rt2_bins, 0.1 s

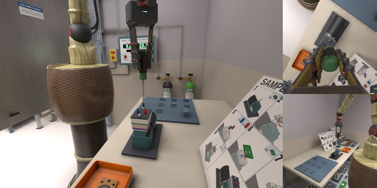R 415 -420 304, 0 0 -100, 93 38 0, 30. Camera 426 -908 336, -4 96 -28, 100 3 -3

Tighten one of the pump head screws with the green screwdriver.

0 128 128 125 128 128 128 255
